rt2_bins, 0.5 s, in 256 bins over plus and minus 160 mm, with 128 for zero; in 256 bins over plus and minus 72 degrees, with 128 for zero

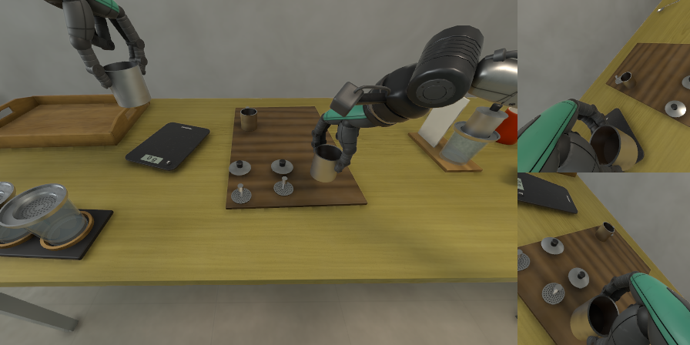R 562 -145 268, 0 0 -100, 94 34 0, 49, tips 15 16 124, 24 80 125, 6 79 125, -10 41 57, -21 40 52. L 600 231 420, 1 0 -100, -94 34 -1, 49, tips 15 -13 125, 24 -78 125, 6 -76 125, -10 -43 56, -22 -41 51. Base. Head 0 24. Camera 238 0 528, 73 0 -69, 0 -100 0

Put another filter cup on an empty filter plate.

0 149 83 205 128 128 128 165 128 128 128 128 128 128 128 128 128 128 130 127 128 129 127 128 128 128 128 128 128 164 128 128 128 128 128 128 128 128 128 128 128 128 128 128 128 128 128 128 128 128
